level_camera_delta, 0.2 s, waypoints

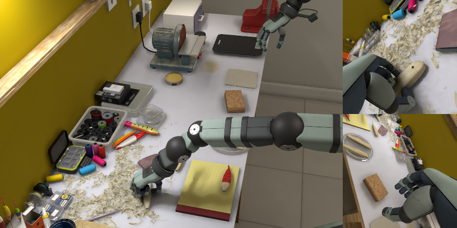R 323 695 1311, 0 100 1, -97 0 -26, 40, tips 13 13 105, 17 65 106, 3 65 105, -10 65 102. L -99 917 851, 1 100 0, 100 -1 4, 13, tips 14 -21 90, 15 -55 91, 5 -37 62, -8 -34 55. Camera 920, -2 60 80, 100 3 0

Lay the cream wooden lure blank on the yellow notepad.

R501500500500500500501t500499500i500501500m500500500r500500500 L502481500499500500487t501492498i501507497m500500496r500500496
